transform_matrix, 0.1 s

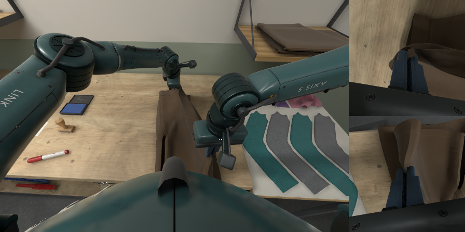R 293 -101 813, -1 0 -100, -10 100 0, 3. L 668 -17 760, 43 -20 -88, -89 1 -45, 3. Base. Head 0 49. Camera 107 0 1184, 65 0 -76, 0 -100 0
right matrix: -0.995 -0.097 -0.005 0.293 -0.097 0.995 0.001 -0.101 0.005 0.002 -1.000 0.813; gripper: 0.003
left matrix: -0.102 -0.895 0.435 0.668 -0.980 0.015 -0.199 -0.017 0.172 -0.447 -0.878 0.760; gripper: 0.003
base: 0.000 0.000 0.000
head: 0.000 0.858

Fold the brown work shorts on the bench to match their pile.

right matrix: -0.996 -0.088 -0.005 0.293 -0.088 0.996 0.001 -0.083 0.005 0.002 -1.000 0.826; gripper: 0.000
left matrix: -0.092 -0.899 0.429 0.669 -0.982 0.011 -0.188 -0.006 0.164 -0.439 -0.884 0.770; gripper: 0.000
